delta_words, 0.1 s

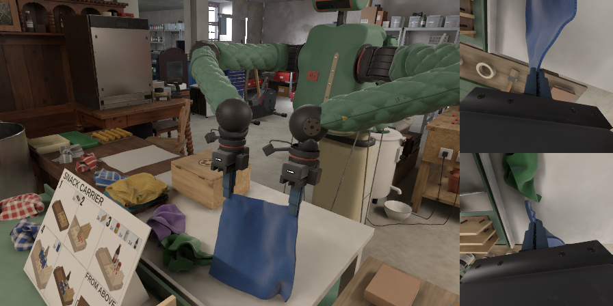R 4 382 731, -5 100 -5, 54 7 84, 3. L 163 379 647, -9 99 -9, 60 13 79, 4. Camera 616, 1 35 94, 100 -2 0

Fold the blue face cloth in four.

R right 15 up 22 away 30 tipaway 1 cw 3 tipright 1 close 2 L right 11 up 21 away 17 tipaway 2 cw 2 tipright 2 open 2
